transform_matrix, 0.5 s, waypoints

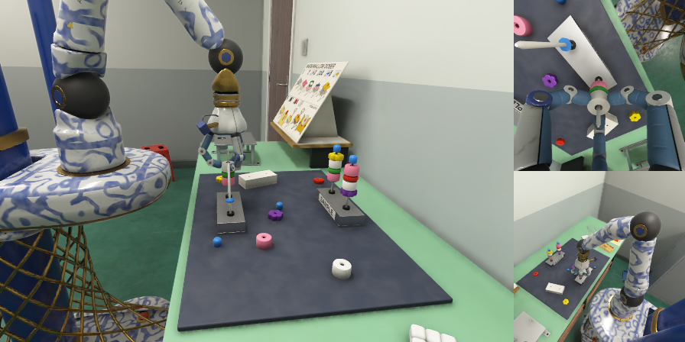R 385 -57 120, 0 0 -100, -42 91 0, 27, tips 0 -22 132, 18 10 132, -18 11 132. Base. Camera 361 -712 353, 14 93 -35, 99 -14 2
matrix: -0.909 -0.417 -0.001 0.385 -0.417 0.909 0.004 -0.057 -0.001 0.004 -1.000 0.120; gripper: 0.027; thumb: 0.000 -0.022 0.132; index: 0.018 0.010 0.132; middle: -0.018 0.011 0.132
base: 0.000 0.000 0.000

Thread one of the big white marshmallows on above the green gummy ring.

matrix: -0.909 -0.417 -0.001 0.385 -0.417 0.909 0.004 -0.056 0.000 0.004 -1.000 0.164; gripper: 0.045; thumb: 0.000 -0.032 0.132; index: 0.027 0.015 0.132; middle: -0.027 0.015 0.132
